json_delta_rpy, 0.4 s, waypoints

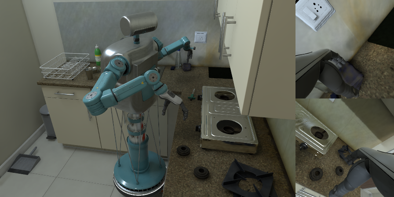R 440 -320 1123, 0 0 -100, 99 14 0, 92, tips 15 -7 124, 21 101 125, 4 100 125. L 122 781 988, 0 1 -100, 8 -100 -1, 80, tips 15 1 124, 21 -94 125, 4 -94 125. Base. Camera 804 -1198 1762, -44 75 -50, 88 48 -4

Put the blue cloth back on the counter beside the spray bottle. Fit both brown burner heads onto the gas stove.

{"right": {"position": {"x": -0.7, "y": -0.4, "z": -1.2}, "grip": 0.97, "thumb": {"thumb_x": 0.1, "thumb_y": -0.3, "thumb_z": 0.2}, "index": {"index_x": -0.1, "index_y": -0.8, "index_z": -0.1}, "middle": {"middle_x": -0.1, "middle_y": -0.2, "middle_z": 0.0}}, "left": {"position": {"x": 57.0, "y": -82.8, "z": 20.0}, "rotation": {"roll": -0.3, "pitch": 0.1, "yaw": -17.6}, "thumb": {"thumb_x": 0.4, "thumb_y": 0.3, "thumb_z": 0.5}, "index": {"index_x": 0.4, "index_y": 0.3, "index_z": 0.0}, "middle": {"middle_x": -0.3, "middle_y": 0.2, "middle_z": 0.3}}, "base": {"forward": -0.2, "left": 0.5, "turn_left": 0.0}}
